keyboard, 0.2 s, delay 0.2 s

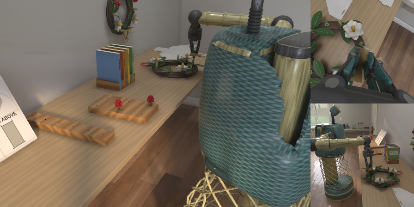R 266 524 1947, 10 92 37, 97 -1 -23, 21. Base. Camera 684, 1 43 90, 100 -2 0

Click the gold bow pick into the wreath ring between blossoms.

> d1 f15 j1 x21
